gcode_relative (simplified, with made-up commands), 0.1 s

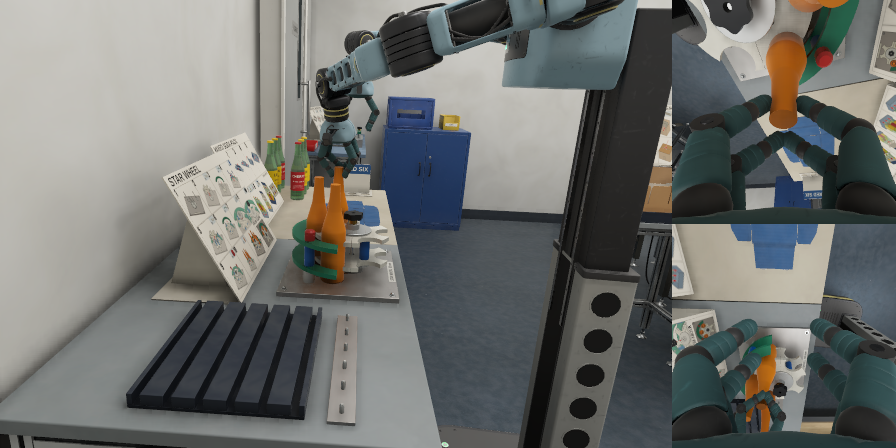R 463 -308 317, -2 -3 -100, -99 -14 2, 45, tips 19 -31 131, 19 31 131, -19 31 131, -19 -31 131. L 481 -111 222, -7 -26 -96, 98 -17 -3, 17, tips 18 17 130, 19 -17 131, -19 -5 126, -19 5 126. Base. Camera 330 1049 426, 13 -95 -29, -99 -15 4

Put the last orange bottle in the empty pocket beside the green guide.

T1 G91 G1 X0.0 Y0.0 Z0.0 A0.0 B0.0 C0.0 S45.6
T2 G91 G1 X0.1 Y-0.1 Z-1.8 A0.0 B0.0 C0.0 S2.7
